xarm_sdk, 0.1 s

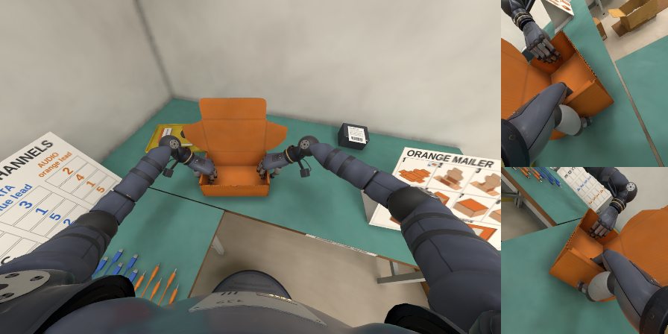R 539 -32 42, 0 14 -99, -4 99 14, 6, tips 16 39 123, 21 59 125, 4 60 124, -12 62 121, -28 63 109. L 513 225 17, -1 4 -100, -4 100 4, 3, tips 14 -34 124, 19 -53 125, 3 -53 125, -13 -52 121, -28 -50 109. Base. Head 5 52. Camera 125 5 631, 62 5 -78, 8 -100 0
right.set_servo_cartesian([539.3, -32.2, 41.6, 171.9, 0.5, -177.5])
right.set_gripper_position(50)
right.move_thumb(16.0, 38.7, 122.7)
right.move_index(20.8, 58.8, 124.7)
right.move_middle(3.7, 60.0, 123.9)
right.move_ring(-11.8, 62.4, 120.5)
right.move_little(-27.6, 62.9, 109.3)
left.set_servo_cartesian([513.3, 225.1, 17.2, 177.9, -0.6, -177.9])
left.set_gripper_position(30)
left.move_thumb(14.2, -34.2, 123.6)
left.move_index(19.1, -52.5, 124.7)
left.move_middle(3.4, -52.6, 124.8)
left.move_ring(-13.0, -52.3, 120.6)
left.move_little(-27.5, -50.3, 109.3)
base.move(0.0, 0.0, 0.0)
head.move(4.6, 51.7)

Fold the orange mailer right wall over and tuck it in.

right.set_servo_cartesian([539.4, -33.1, 32.3, 171.4, 0.1, -176.5])
right.set_gripper_position(3)
right.move_thumb(17.0, 43.3, 121.2)
right.move_index(20.9, 58.4, 123.7)
right.move_middle(3.7, 59.1, 123.4)
right.move_ring(-12.8, 63.4, 121.6)
right.move_little(-28.0, 62.4, 108.6)
left.set_servo_cartesian([513.4, 225.7, 15.1, 177.9, -0.7, -177.7])
left.set_gripper_position(0)
left.move_thumb(16.1, -67.1, 107.6)
left.move_index(19.6, -35.7, 116.9)
left.move_middle(4.2, -46.4, 121.7)
left.move_ring(-12.6, -50.0, 119.5)
left.move_little(-27.1, -48.3, 108.6)
